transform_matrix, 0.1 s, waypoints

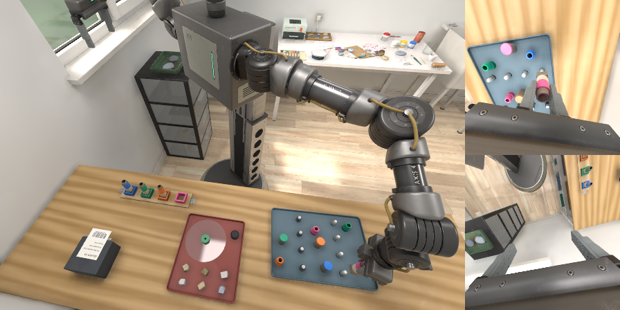R 390 -228 1351, 1 -9 -100, 79 61 -5, 110. L 143 811 943, 0 0 -100, 93 38 0, 25. Base. Camera 522 675 1646, -39 -50 -78, -78 63 -2
right matrix: -0.608 0.794 0.005 0.390 0.791 0.606 -0.090 -0.228 -0.074 -0.050 -0.996 1.351; gripper: 0.110
left matrix: -0.376 0.927 -0.002 0.143 0.927 0.376 0.004 0.811 0.004 -0.001 -1.000 0.943; gripper: 0.025
base: 0.000 0.000 0.000

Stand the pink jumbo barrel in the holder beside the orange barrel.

right matrix: -0.608 0.794 0.006 0.391 0.790 0.606 -0.090 -0.229 -0.075 -0.050 -0.996 1.352
left matrix: -0.376 0.927 -0.004 0.155 0.927 0.376 0.001 0.779 0.003 -0.004 -1.000 0.939; gripper: 0.000
base: 0.001 0.000 0.000
